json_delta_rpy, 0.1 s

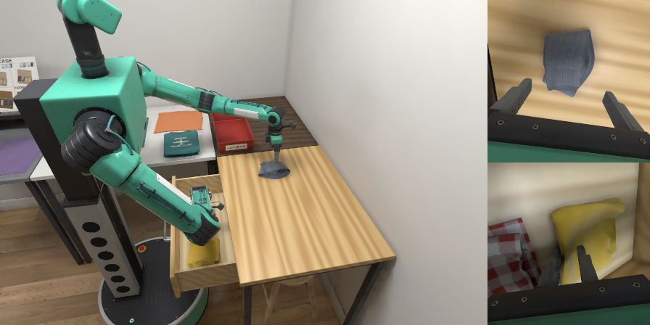R 314 -76 663, 0 -51 -86, 2 -86 51, 26. L 683 173 921, -1 1 -100, -2 -100 -1, 110. Base. Camera 369 -907 1739, 12 78 -62, 99 -16 -1

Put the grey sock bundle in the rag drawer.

{"right": {"position": {"x": 0.3, "y": 3.6, "z": 22.6}, "rotation": {"roll": 0.5, "pitch": 0.0, "yaw": 0.0}}}
